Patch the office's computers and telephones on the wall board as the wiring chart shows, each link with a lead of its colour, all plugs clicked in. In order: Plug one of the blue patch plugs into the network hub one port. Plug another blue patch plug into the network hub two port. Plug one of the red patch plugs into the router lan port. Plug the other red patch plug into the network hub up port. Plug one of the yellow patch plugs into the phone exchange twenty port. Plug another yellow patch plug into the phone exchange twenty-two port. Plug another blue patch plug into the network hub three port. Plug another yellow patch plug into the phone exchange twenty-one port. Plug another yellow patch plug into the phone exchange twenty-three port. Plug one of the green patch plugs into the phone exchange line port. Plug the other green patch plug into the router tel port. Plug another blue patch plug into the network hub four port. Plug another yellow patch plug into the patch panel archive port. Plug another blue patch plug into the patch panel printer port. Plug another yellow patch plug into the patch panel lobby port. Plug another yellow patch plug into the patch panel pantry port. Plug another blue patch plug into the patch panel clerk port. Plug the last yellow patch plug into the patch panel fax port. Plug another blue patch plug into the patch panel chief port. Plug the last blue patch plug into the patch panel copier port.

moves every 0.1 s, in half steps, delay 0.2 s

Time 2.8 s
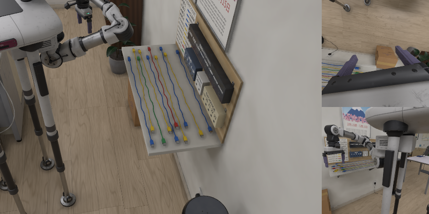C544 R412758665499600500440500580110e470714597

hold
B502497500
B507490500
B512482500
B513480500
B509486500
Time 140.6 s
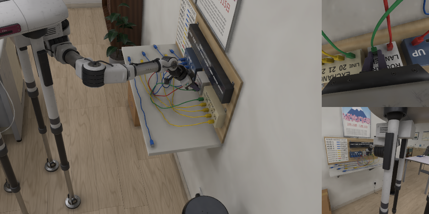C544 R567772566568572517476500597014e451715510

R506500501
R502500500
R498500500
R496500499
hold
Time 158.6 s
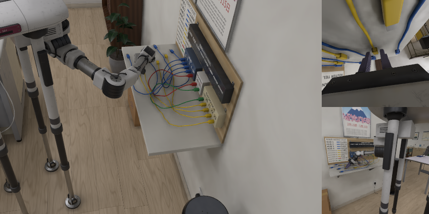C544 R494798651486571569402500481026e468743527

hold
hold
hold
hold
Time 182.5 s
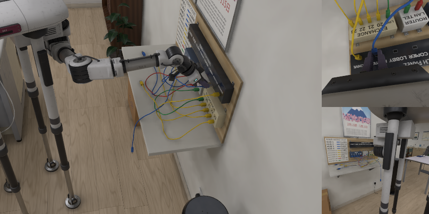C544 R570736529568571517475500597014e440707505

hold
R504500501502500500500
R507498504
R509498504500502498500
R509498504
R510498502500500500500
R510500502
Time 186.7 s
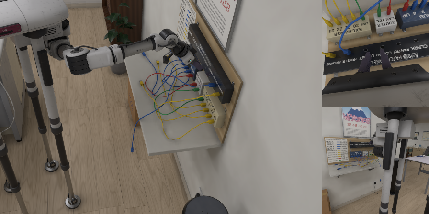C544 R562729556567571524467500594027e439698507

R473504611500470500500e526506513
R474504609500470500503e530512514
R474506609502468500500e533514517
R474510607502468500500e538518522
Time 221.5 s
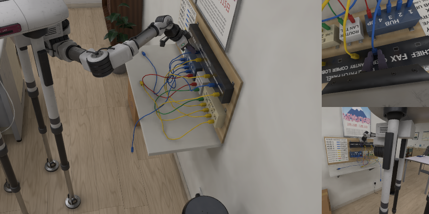C544 R559735592569570517476500597014e456707517

hold
hold
hold
hold
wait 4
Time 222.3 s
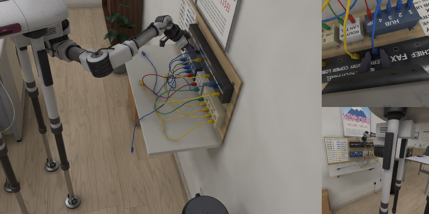C544 R559735592569571517476500597027e456707517

R484488497
R467476493
R446468493498496500500
R431472496498490502500e455486468
R424484501500480502500e452500464
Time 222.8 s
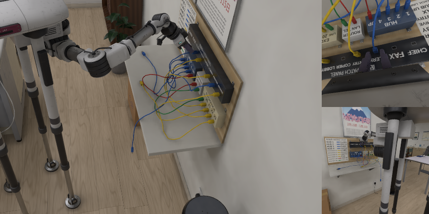C544 R554732591569570517475500597027e454706515

R423496505500468500500e451520459
R427504508500462500500
R433508509500462500500
R439514510500462502500
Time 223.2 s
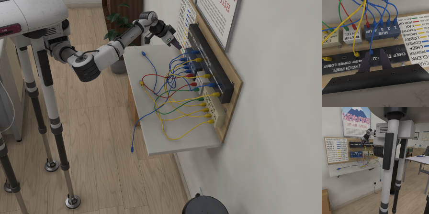C544 R538729591565571529459501591027e444706508

R441522508500462502500
R447530508502462502500e476550479
R454534507502462500500
R458540506500462500500
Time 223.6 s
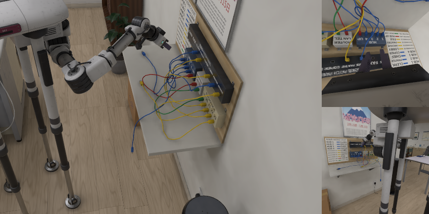C544 R525732593554571545435501576027e437716501

R462544505500462500500
R469546504500462502500
R471546502500462502500e500550502
R473548505500462500500
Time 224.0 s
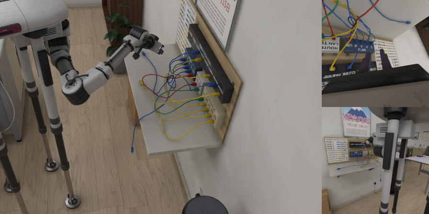C544 R516741594539571559416500555027e434729498

R473550503500462500500
R475550503500462500500
R477550503500464500500
R477552503498464502500e510534510
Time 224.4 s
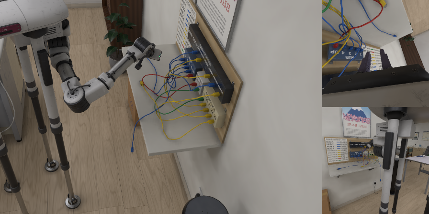C544 R510751595521571568404500529027e433740499

R479554502498462502500e512528511
R479556502500462500500e512530513
R480558500500464500500
R479562502500464500500
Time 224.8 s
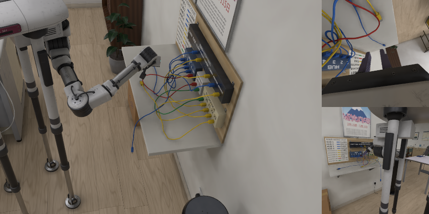C544 R505763596501571571400500501027e435749501

R479564502500464500500
R481570502498468500500e511528517
R483574505498474500500e507524514
R486564507500484500500e500524510
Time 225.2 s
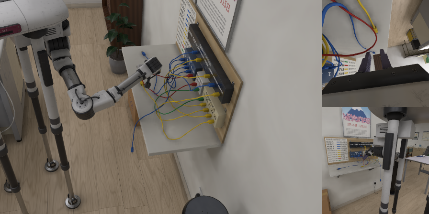C544 R500777596482571569403500475027e438757505

R493550507
R497528504
hold
hold
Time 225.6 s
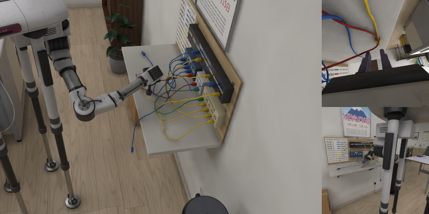C544 R498789597475571566406500465027e438762507

hold
hold
hold
hold
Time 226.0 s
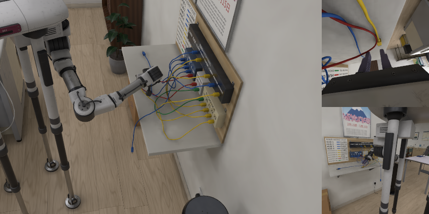C544 R498790597476571566406500465027e438763508

hold
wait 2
R498500500
R487502505500498502500
R475508511500494502500
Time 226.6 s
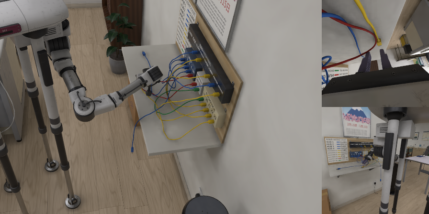C544 R498790597476571566406500465027e438763508

R476522509500494500500
R483536505500494500500
R491536502
R500528500
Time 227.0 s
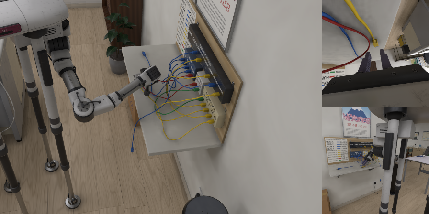C544 R494792599473571565407500463027e437765508

R500514500e498500500
hold
R500500500
R500500500500500500473
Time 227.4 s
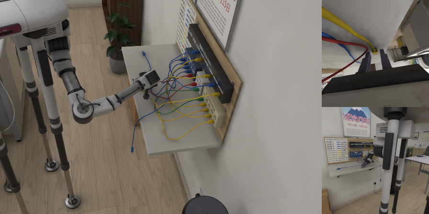C544 R493798599472571565408499461027e435768509

hold
hold
hold
hold
hold
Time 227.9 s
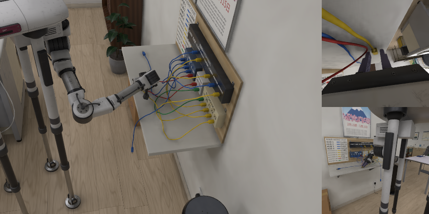C544 R493798599472571565408499461020e435767508

hold
hold
R498482500
R496462499500502500500
R500444500500514500500
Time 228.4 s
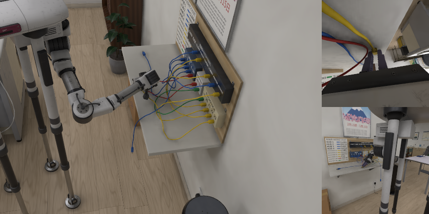C544 R493798599472571565408499461014e435767508

R508438502500528500500e486476481
R516438503500536500500e484472478
R522442504500536500500
R527448506500536498500
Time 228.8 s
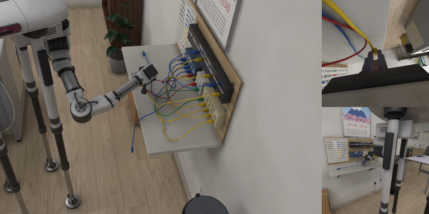C544 R493787599479571567404499471014e434763506

R531452506500536498500
R533456507502538500500
R536458505502538500500e498472489
R536460505500536498500e502466490
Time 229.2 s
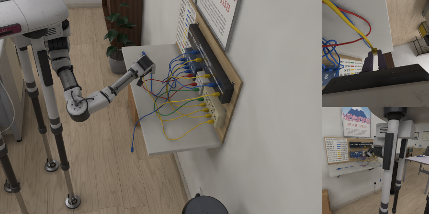C544 R499775600499571570400500498014e433758503

R536462505500536498500e506466493
R538464506500538500500e511466496
R538466506500538500500e513464497
R540468504500536500500e516462499
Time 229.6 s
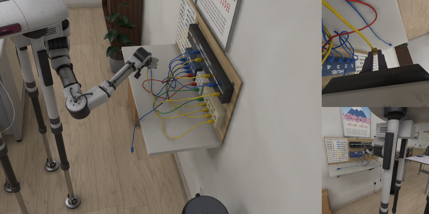C544 R507766602518571568403500526014e433751501

R540468502500536500500e516456499
R540468502500538498500
R538468504500538498500
R540468504502538500500
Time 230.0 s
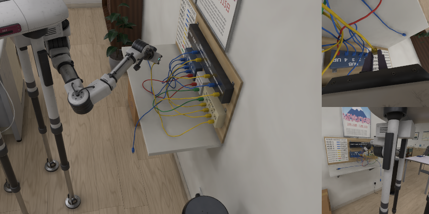C544 R515759602536571560414500551014e437743501

R540466502502536500500
R540466502500536498500
R540466502500538498500e534452521
R542464503500538500500e539446528
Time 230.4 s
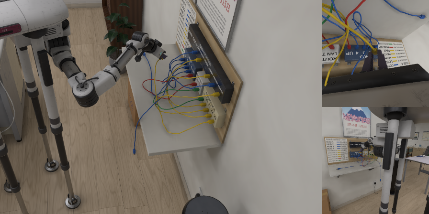C544 R524752603551571549432500573014e443734503

R545462501500538500500e539446530
R546460503500536500500
R550458504500536498500
R556462507500530498500
